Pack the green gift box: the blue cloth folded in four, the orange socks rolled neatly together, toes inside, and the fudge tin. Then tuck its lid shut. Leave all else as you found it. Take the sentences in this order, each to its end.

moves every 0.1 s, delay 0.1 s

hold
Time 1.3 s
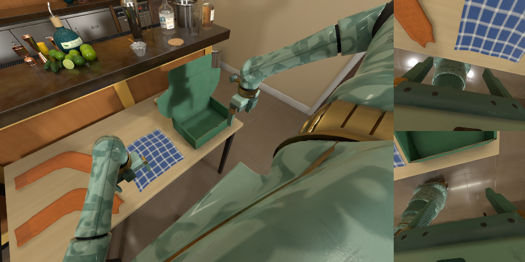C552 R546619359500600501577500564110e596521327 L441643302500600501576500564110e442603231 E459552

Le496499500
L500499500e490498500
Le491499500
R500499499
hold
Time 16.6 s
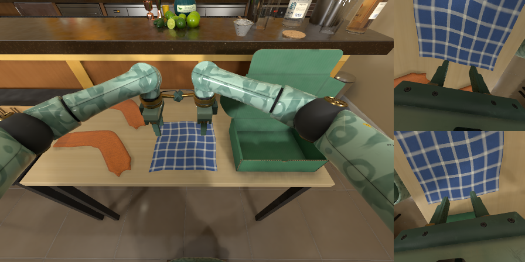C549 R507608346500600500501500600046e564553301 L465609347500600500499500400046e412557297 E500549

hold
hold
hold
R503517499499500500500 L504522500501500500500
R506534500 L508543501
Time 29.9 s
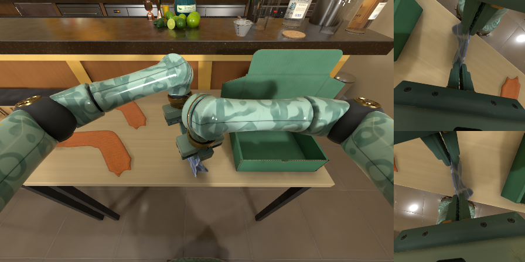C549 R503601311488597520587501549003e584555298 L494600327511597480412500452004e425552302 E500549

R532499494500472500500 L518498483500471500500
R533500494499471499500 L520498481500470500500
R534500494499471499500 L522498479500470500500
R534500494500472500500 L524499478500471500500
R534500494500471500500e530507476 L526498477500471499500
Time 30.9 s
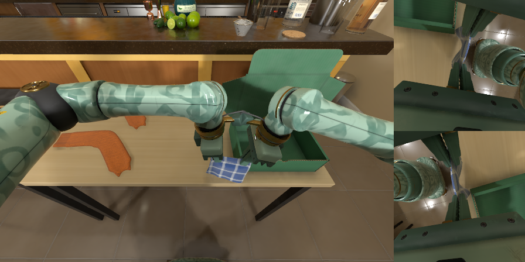C549 R537600305477597500503500600003e615560276 L519600306523597500497500400004e434544304 E500549

R500500500
hold
hold
hold
hold
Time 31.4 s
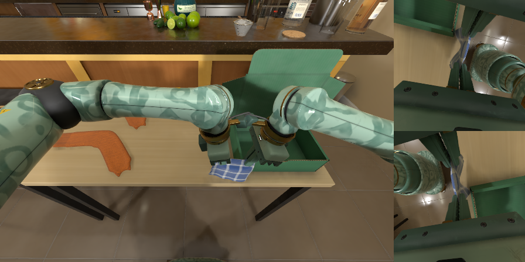C549 R538601305477597500501500600003e616560276 L519599305523597500499500400004e434544304 E500549

R500500499
hold
L500499499
hold
hold
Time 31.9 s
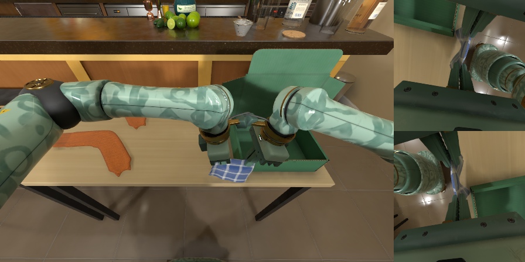C549 R538601305477597500501500600003e616560276 L519599305523597500499500400004e434544304 E500549

hold
hold
hold
hold
hold
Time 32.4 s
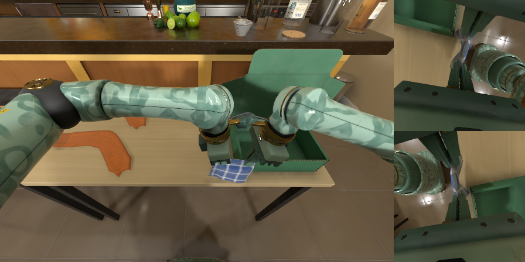C549 R538601305477597500501500600003e616560276 L519599305523597500499500400004e434544304 E500549

hold
B500499500
B500493500
B500484500
B500474500
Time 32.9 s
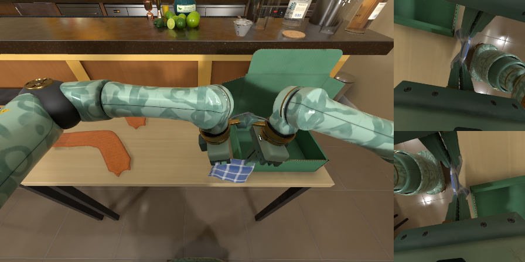C549 R538601305478597500501500600003e616560276 L520599305524597500499500400004e435544304 E500549

L502500499500500501500 B500464499
B500455499
B500450500
B500447500
B500444499
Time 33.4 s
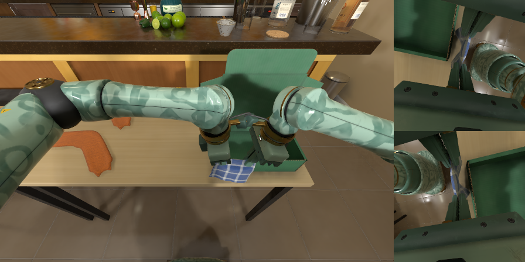C549 R538601305477597500501500600003e619560276 L520599305523597500499500400004e438544304 E500549

B500446499
B500449499
B500455500
B500463500
B500471499
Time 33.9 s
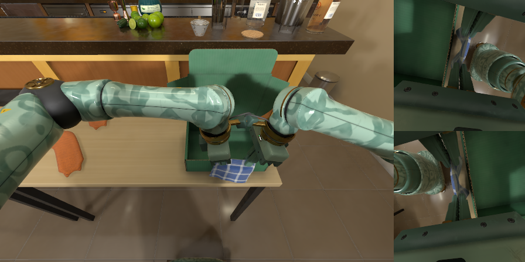C549 R538601305477597500501500600003e617560276 L519599305523597500499500400004e436544304 E500549

B500482499
B500493500
hold
hold
hold
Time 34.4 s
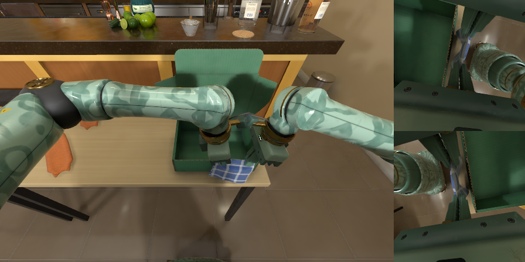C549 R538601305477597500501500600003e616560276 L520599305523597500499500400004e435544304 E500549

hold
hold
hold
hold
R499501516502500500500 L498501516502500500500
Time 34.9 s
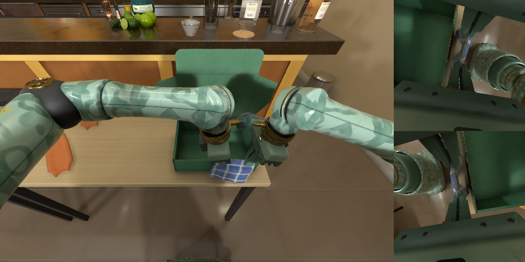C549 R538601305477597500501500600003e616560276 L519599305523597500499500400004e435544304 E500549

R497503533504500500500 L497503533504500500500
R496506540505500500500 L496507539504500500500
R497509539505500500500 L497510538505500500500
R498513537506500500500 L498513537506500500500
R499516536507500500500 L499517536507499500500
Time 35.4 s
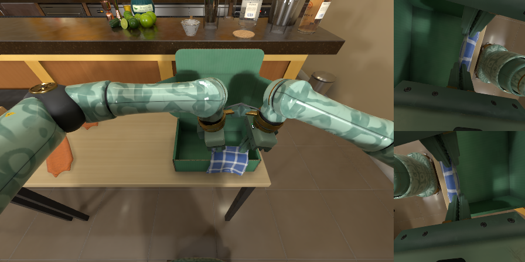C549 R537604322477597506501494600003e609564280 L518603322523597507499507400004e435548304 E500549

R499520535508500500500 L499521534507499500500
R500523534509500500500 L499524532507500500500
R500526529508500500500 L499527528508500500500
R499527525508500500500 L500528524508500500500
R499526521508500500500 L499526521507500500500
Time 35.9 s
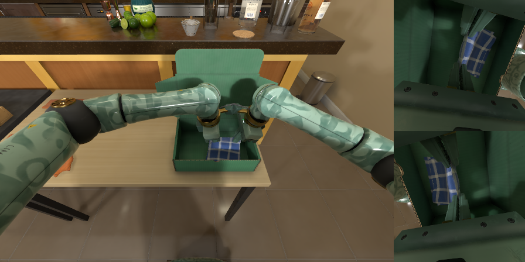C549 R537616339478596518501482598003e603572281 L518615339523596518499519402004e439557302 E500549

R500523519507500500500 L499523518506500500500
R500519518505500501500 L500520516505500500500
R500515516504500500527 L500517515504500500526
R500509509503500500500 L500509509
R499503503502500500500 L500503503
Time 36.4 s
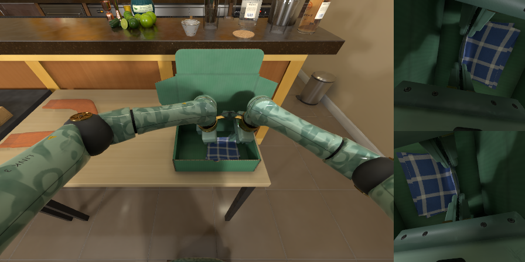C549 R537627349477594526501473596030e599577281 L518626349523594526499527404030e443563300 E500549

hold
hold
R500500499
R500499501501500500500 L499498501501500500500
R500491508506500500500 L500491507506500500500
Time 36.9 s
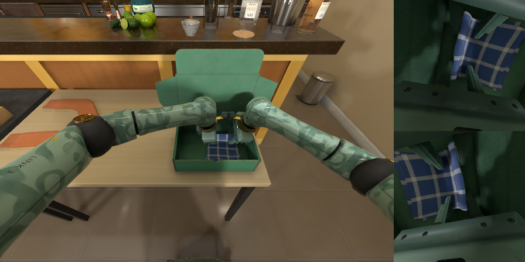C549 R537627349478593528501472596030e599578280 L518626349523594527499528404030e443563300 E500549

R500484514510500500500 L500485513510500500500
R500488510508500500500 L500488510508500500500
hold
R500499500
L500499500
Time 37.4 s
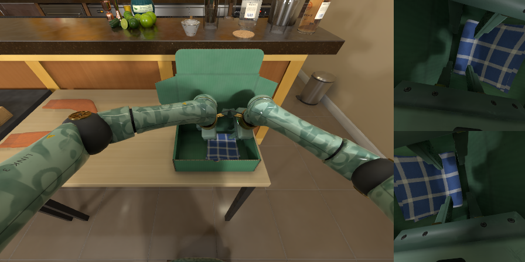C549 R537623353478590537501463593030e599577280 L518622353523590536499537407030e442561301 E500549

L500499500
hold
R502489495 L497489495
R505470487 L493469488
R506455481498501499500 L489454482499499500500
R503452479494503497500 L487451479496497500500
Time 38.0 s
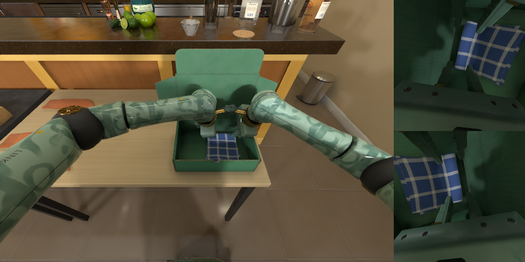C549 R539612349478591536501463593030e604572280 L516611349523590536499537407030e436555303 E500549

R501455478490505495500 L484455478491494499500e481467504
R500457475487506494500 L479458477487491499500
R501460468485507493503 L470464475485490500500
R504466461484508492500 L460476475485490500500
R508472456484509491503 L453486476484490500500
